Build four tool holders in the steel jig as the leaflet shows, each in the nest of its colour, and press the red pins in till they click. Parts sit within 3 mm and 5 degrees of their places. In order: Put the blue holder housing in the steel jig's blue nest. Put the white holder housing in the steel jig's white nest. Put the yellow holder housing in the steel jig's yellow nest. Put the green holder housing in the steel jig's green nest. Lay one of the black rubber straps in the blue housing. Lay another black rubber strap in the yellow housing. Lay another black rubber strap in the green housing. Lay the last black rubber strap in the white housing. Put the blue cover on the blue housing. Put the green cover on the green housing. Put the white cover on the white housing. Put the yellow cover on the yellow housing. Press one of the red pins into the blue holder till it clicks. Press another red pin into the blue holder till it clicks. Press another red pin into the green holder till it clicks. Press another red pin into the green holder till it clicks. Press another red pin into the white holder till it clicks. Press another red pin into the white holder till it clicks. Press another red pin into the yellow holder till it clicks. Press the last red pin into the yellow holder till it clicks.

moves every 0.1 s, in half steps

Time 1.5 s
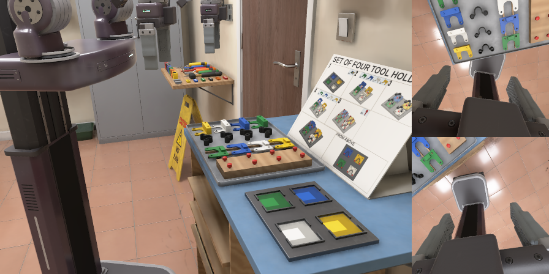C521 R474532452500600500482500402094e428423455 L506536523499600500482500402094e459429538

R497498500 L497498500
B501497497
B504489491
B509479482
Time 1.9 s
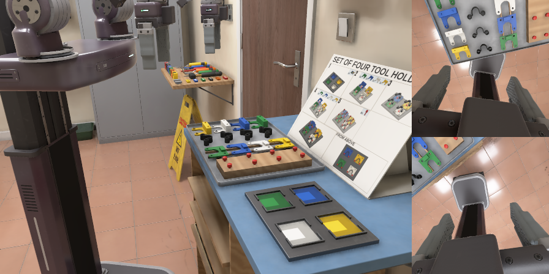C521 R473531449500600499480499402094e427423452 L506536520499600500481500402094e460429535

B513468472
B516458463
B519450457
B521444452
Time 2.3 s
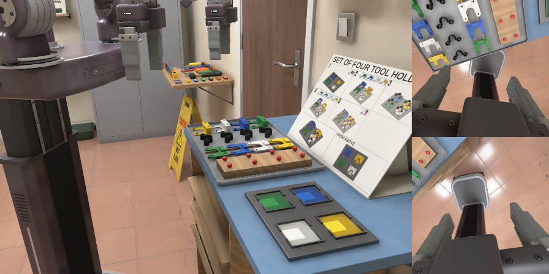C521 R470532420500600500469500405094e425423433 L511536487499600500470500405094e465429512

B522440447
B523438445
B523437445
B523438447
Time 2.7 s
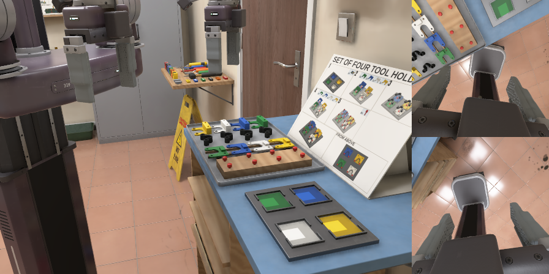C521 R460532383500600500454500411094e417423403 L511536443499600501455500411094e470429474

B521442450
B519448455
R498498506 L498498506 B517455461
B514464469
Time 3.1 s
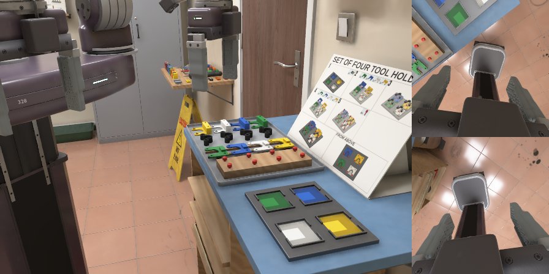C521 R447532354500600500443501418094e407423378 L505536406500600501444501417094e469429442

B510474477
B506485487
B504497495
B509510500
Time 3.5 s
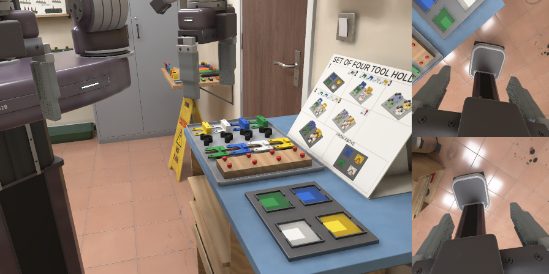C521 R443532347500600500441501420094e403423370 L503536398500600501441501419094e468429432

B517521501
B520525500
B516520500
hold
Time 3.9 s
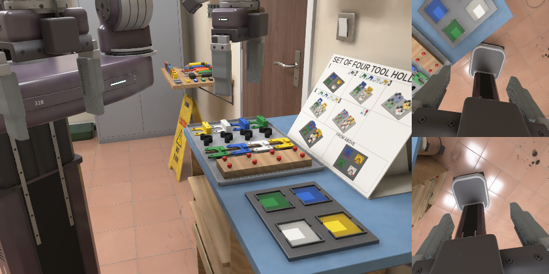C521 R457532351499600500441499419094e414423373 L517536402499600500441500419094e479429434

hold
hold
hold
hold
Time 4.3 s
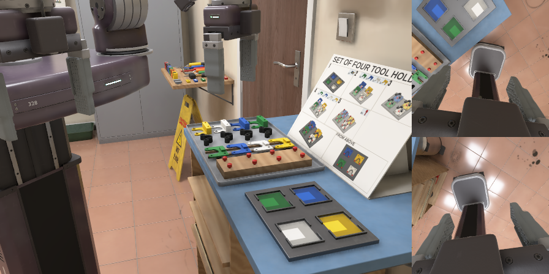C521 R453531350501600500441500419094e414423373 L513535401500600501441501419094e479429435

hold
hold
hold
hold
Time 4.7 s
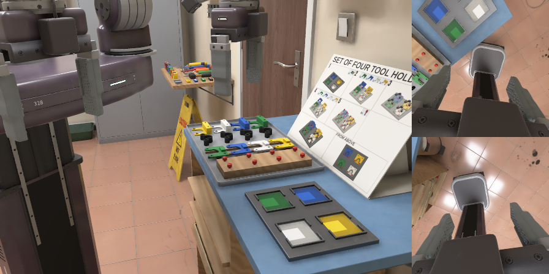C521 R455532350500600500441500419094e415423373 L515536401499600501441500419094e479429434

hold
R497504500 L497504500
R502518501e501518498 L502518501e501520498
R502534501e500536500 L502534501e500536500
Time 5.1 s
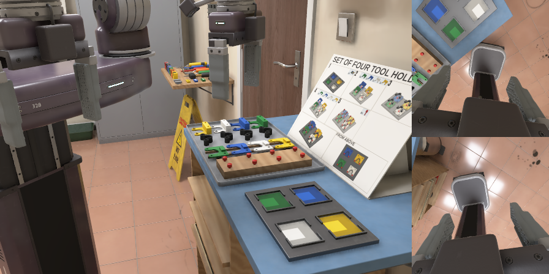C521 R455534350500600500441500419094e415424373 L515537401500600501441500419094e479431434

R499546502e501546498 L499548502e501546498
R497548500e505544496 L497548500e502546497
R496546502e504544498 L496546502e502544497
R499542502e500542500 L498542503e501542498
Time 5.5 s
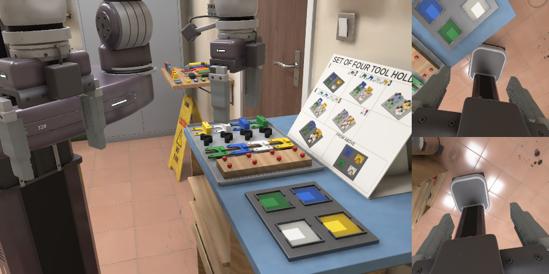C521 R455544350500600500441500419094e416434372 L515548401500600501441500419094e480440434

R499540502e499542502 L499540502e500542500
R499538502e499542502 L499540502e499542502
R499536502e496540502 L499536502e498540503
R499526502e491538506 L499526502e494536505
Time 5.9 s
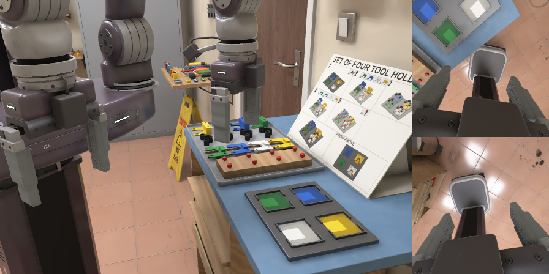C521 R455553350500600500441500419094e416443373 L515557401500600501441500419094e480449434

hold
hold
hold
hold
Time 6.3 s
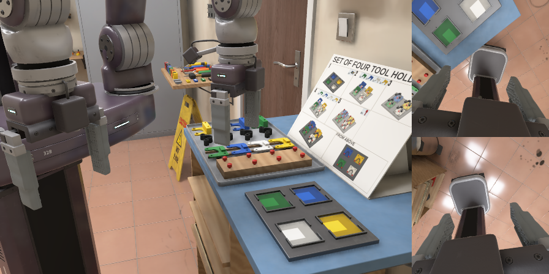C521 R455554350500600500441500419094e415445373 L515558401500600501441500419094e479451434

hold
L503502520500502500500
L508506543500504500500
L517508569500506500500
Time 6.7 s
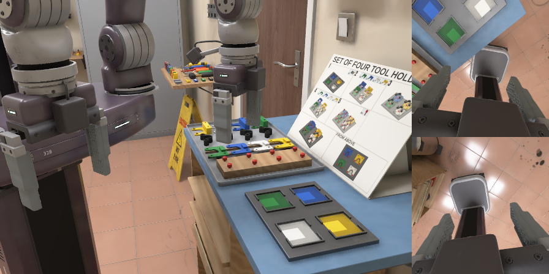C521 R455554350500600500441500419094e415445373 L516559407499600500440500420094e479451436

L521512587500508500500
L525514599498508499500
L525514605501510498460
L525514609501510498460
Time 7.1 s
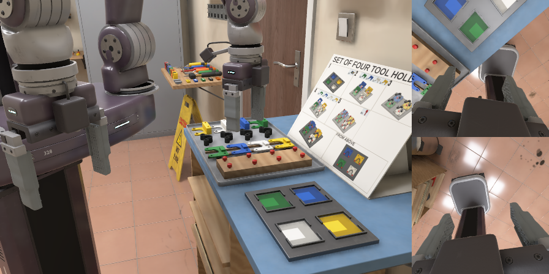C521 R455554350500600500441500419094e415445373 L520562425499600499435499424079e481450445

R497500500 L523516608501510498460
L521516607504510498474
L520516608504510498500
L519516610504510498500
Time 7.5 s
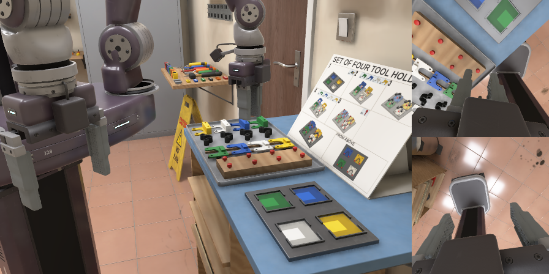C521 R455554350500600500441500419094e415445373 L525566450500600498429499430028e485451453

L519516610503510500500
L518516612503512500500
L516516611504514498500
L515516609504518498500
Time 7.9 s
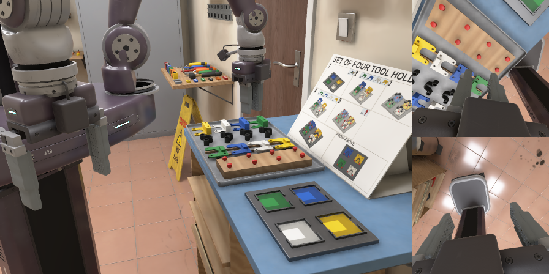C521 R455554351500600500441500419094e415445373 L529569473500600498422499437028e490454464

L515516609504518498500
L512516610506518499500
L511516611504520501500
L511514611503520500500
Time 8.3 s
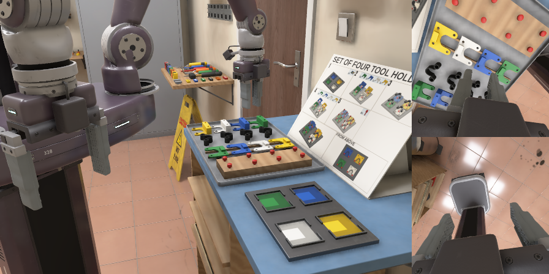C521 R455554351500600500441500419094e415445373 L531573496499600499414499448028e495458476

L509516610503518500500
L507516609503518500500
L505516610503518500500
L505516610504518498500
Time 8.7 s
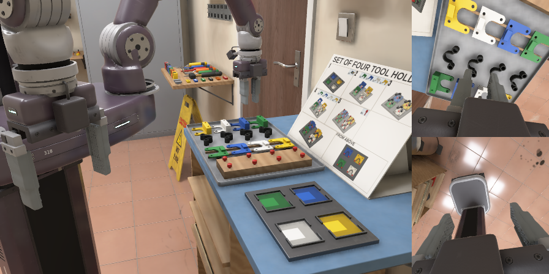C521 R455554351500600500441500419094e415445373 L532577519500600498408499460028e497465490

L503516608504516498500
L501518607503514500500
L500526606503514500500
L498542598503514500500
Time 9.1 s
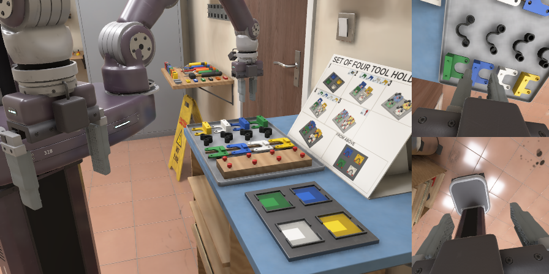C521 R455554351500600500441500419094e415445373 L533582541500600499405499470028e499475503

L498556585503512500500
L499564559503510500500
L500562534
L499548514504504498500
